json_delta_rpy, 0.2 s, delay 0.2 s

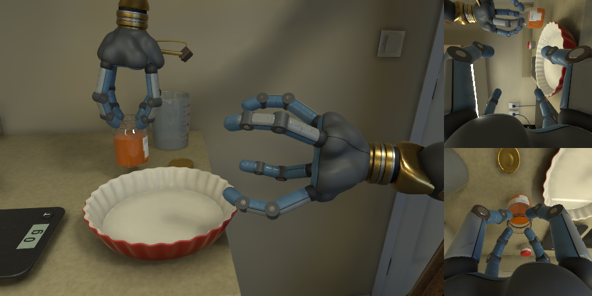R 808 -200 1047, 11 0 -99, 66 75 8, 47, tips 0 -31 178, 36 0 178, 0 35 179, -31 0 178. L 602 19 1054, 92 -39 0, -28 -65 -71, 132, tips 0 75 179, 76 0 179, 0 -76 179, -75 0 179. Camera 701 475 1229, -13 -93 -35, -99 13 2

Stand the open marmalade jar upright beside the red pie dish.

{"right": {"position": {"x": 0.1, "y": -1.4, "z": -9.8}, "grip": 0.16, "thumb": {"thumb_x": 0.0, "thumb_y": -3.7, "thumb_z": 3.0}, "index": {"index_x": 5.4, "index_y": 0.8, "index_z": 4.5}, "middle": {"middle_x": 1.3, "middle_y": 6.4, "middle_z": 4.4}, "ring": {"ring_x": -5.8, "ring_y": 0.3, "ring_z": 4.8}}}
